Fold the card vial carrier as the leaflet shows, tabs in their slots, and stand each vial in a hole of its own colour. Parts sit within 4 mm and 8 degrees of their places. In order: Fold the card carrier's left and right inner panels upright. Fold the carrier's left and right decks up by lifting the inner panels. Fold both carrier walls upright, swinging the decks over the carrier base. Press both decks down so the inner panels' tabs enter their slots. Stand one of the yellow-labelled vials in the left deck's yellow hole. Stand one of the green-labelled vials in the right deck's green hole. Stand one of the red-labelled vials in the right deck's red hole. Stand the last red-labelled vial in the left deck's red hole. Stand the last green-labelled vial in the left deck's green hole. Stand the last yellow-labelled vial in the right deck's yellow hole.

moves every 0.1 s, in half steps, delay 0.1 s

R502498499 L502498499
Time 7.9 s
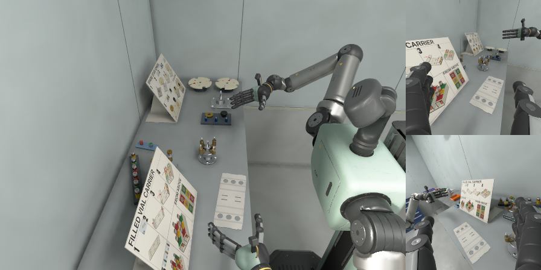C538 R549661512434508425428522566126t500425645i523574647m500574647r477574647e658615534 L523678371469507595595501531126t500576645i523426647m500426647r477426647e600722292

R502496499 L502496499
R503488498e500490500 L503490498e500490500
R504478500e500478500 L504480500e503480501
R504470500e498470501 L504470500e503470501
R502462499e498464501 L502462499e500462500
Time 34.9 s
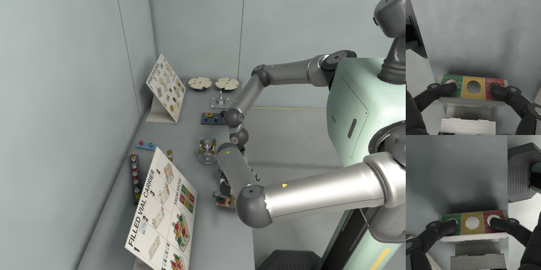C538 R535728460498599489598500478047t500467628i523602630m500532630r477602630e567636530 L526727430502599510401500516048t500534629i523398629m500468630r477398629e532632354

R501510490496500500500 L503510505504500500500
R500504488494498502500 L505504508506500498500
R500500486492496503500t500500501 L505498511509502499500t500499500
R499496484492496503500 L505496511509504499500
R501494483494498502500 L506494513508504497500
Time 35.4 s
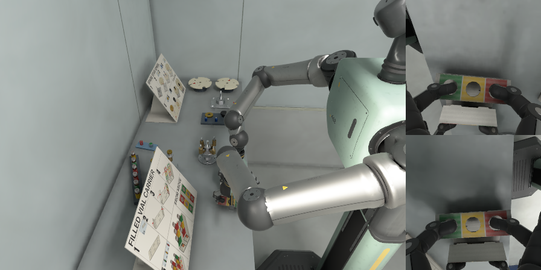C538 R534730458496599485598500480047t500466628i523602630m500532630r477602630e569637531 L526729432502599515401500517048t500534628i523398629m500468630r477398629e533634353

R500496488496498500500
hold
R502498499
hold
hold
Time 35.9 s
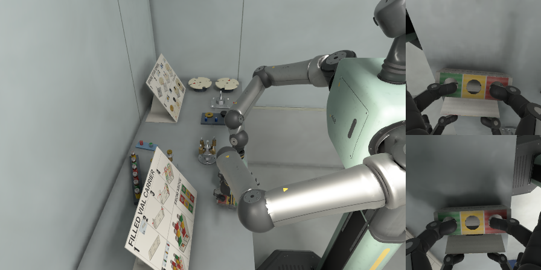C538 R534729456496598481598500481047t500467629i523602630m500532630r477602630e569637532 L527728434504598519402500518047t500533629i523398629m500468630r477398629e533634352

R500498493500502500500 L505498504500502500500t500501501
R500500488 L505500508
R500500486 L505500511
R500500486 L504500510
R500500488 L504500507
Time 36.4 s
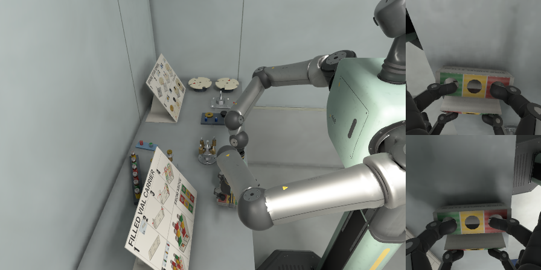C538 R533730454496598481598500480047t500467629i523602630m500532630r477602630e568638530 L527728436504598519402500519048t500534629i523398629m500468630r477398629e533634354

L502502503
R501500497 L502502499
R502502499
Rt500499500
L502500499
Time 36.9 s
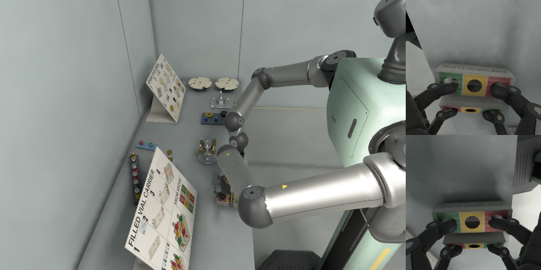C538 R533730453496598481598500480047t500467629i523602630m500532630r477602630e568638530 L527729437504598519402500519048t500534629i523398629m500468630r477398629e533634355

Rt500499501
Lt500500501
hold
R501498497500502500500 L502500499500502500500
R501498494500504500500t500499501 L501500502500504500500t500500501
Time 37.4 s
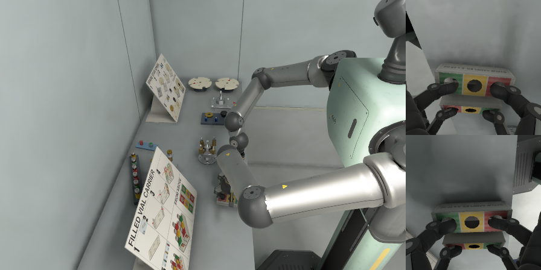C538 R533730453496598481598500480048t500466630i523602630m500532630r477602630e568638530 L528729437504598519402500519048t500534630i523398629m500468630r477398629e533634355

R501500494
R501500494t500500501
L502500499
R501500497
hold
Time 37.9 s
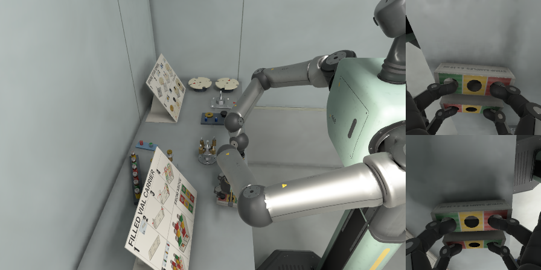C538 R533730452495598481598500478048t500466630i523602630m500532630r477602630e568639529 L527729438504598518402500521047t500534630i523398629m500468630r477398629e533634356

Rt500501501
hold
R503500498
hold
hold
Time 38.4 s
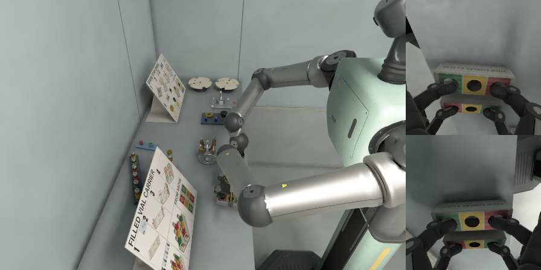C538 R533730452495598481598500478047t500466631i523602630m500532630r477602630e568639529 L527729438504598518402500521047t500534630i523398629m500468630r477398629e533634356

R501500497
L501500497t500500501
L500500496
hold
Rt500499500
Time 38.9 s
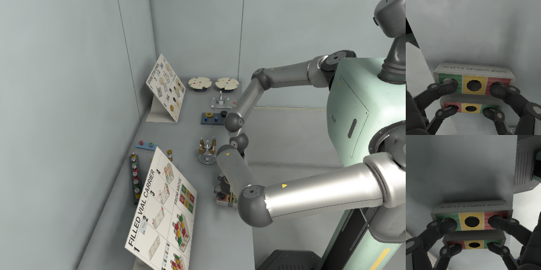C538 R533731452495598481598500478047t500467631i523602630m500532630r477602630e568639529 L527729438504598518402500521047t500533631i523398629m500468630r477398629e533634356

hold
Lt500501500
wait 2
R501498497500502500500
L503498498500502500500
R502500496 Lt500501500
L502500499
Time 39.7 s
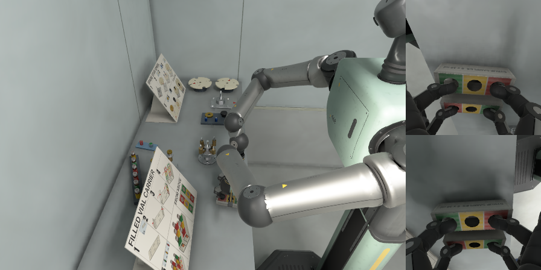C538 R533731452495598481597500477048t500466631i523602630m500532630r477602630e568639529 L527729438504598518402500522048t500534631i523398629m500468630r477398629e533634356

R502502499 L502502499
R502504499 L502504499
R502506499 L502506499
R502510499 L502508499
R502510499 L503508498t500501501
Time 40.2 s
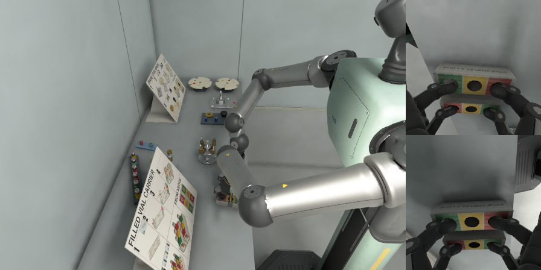C538 R533731452495598481597501478048t500466631i523602630m500531630r477602630e568639529 L527730438504598519402499522048t500534630i523398629m500468630r477398629e533635356

L502508496
R502508499501500497500
Rt500500501m500501501r500501499 Lt500500501
hold
L502506499
R501508497t500501501 L500506500
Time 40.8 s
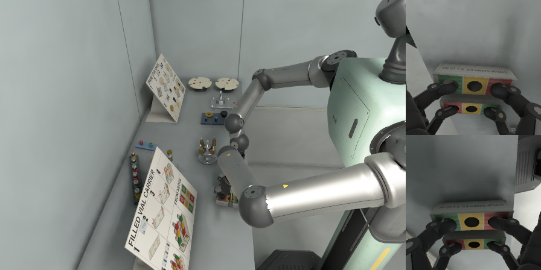C538 R533731452494598481597501478048t500466630i523602630m500531630r477603629e567639529 L527730438503598519402499522048t500534630i523398629m500468630r477398629e534635356

L501506502501502497500t500500501
R500508496m500501501 Lt500500501
L504506502
hold
Rm500501501
hold
Rt500498504m500503504 Lt500502504m500497503
R502504496t500497504m500504506 L503502501t500503504m500497504
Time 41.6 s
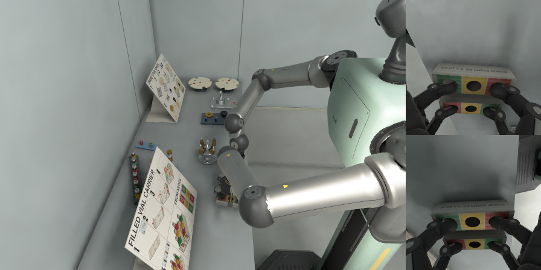C538 R533731451494598482597501477047t500467630i523602630m500532630r477603629e567639528 L527730438503598519402498522047t500533630i523398629m500468630r477397629e534635356

R503498498m500505506 L503498498t500503504
R502496499t500496503 L502496499t500504503
R503496498t500496502m500506503 L502496499t500504503m500497502
R503496498500502500500m500506502 L502494499499500498500t500505502
R503492498t500496501m500505501 L503492498t500505502
